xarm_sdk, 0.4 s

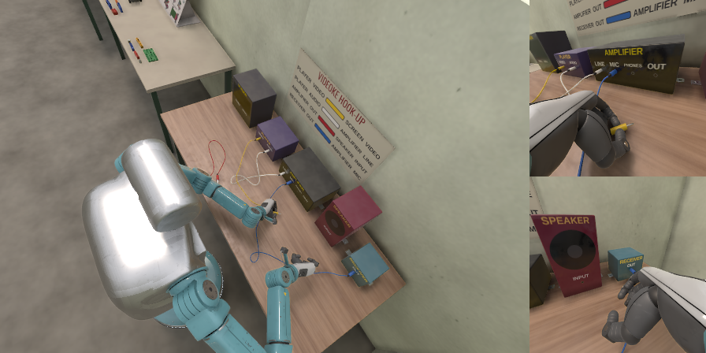R 493 -279 116, 45 46 -77, 71 -71 0, 15, tips 18 26 106, 17 68 108, 7 44 74. L 535 -33 3, 41 -33 -85, -63 -77 0, 0, tips 18 -35 106, 19 -55 107, 6 -45 63. Base. Camera 104 -338 1196, 35 37 -86, 85 -52 13
right.set_servo_cartesian([493.4, -279.0, 115.5, -180.0, -40.0, 45.1])
right.set_gripper_position(135)
right.move_thumb(17.5, 25.7, 106.5)
right.move_index(17.4, 68.0, 107.8)
right.move_middle(6.5, 44.0, 73.8)
left.set_servo_cartesian([535.2, -32.7, 2.6, -179.9, -31.9, -39.4])
left.set_gripper_position(2)
left.move_thumb(18.4, -34.7, 105.7)
left.move_index(18.8, -55.1, 107.3)
left.move_middle(6.5, -44.7, 62.7)
base.move(0.0, 0.0, 0.0)

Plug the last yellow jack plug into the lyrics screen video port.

right.set_servo_cartesian([493.5, -279.0, 115.8, -180.0, -40.0, 45.1])
right.move_thumb(17.5, 25.6, 106.5)
right.move_middle(5.8, 44.1, 73.2)
left.set_servo_cartesian([532.0, 47.7, 45.6, -180.0, -32.9, -37.8])
left.set_gripper_position(1)
left.move_thumb(18.4, -37.7, 104.2)
left.move_index(19.8, -51.1, 105.7)
left.move_middle(6.5, -44.7, 63.1)
base.move(0.0, 0.2, 0.0)
